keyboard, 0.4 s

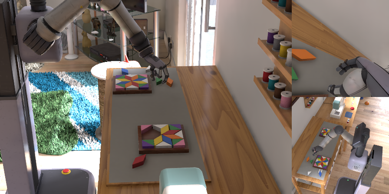R 50 769 1741, 0 100 -1, 86 0 -52, 36, tips 12 15 105, 20 63 105, 5 64 105, -8 34 55. Base. Camera 839, 0 44 90, 100 1 0

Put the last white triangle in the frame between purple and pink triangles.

> a14 f2 w88 q5
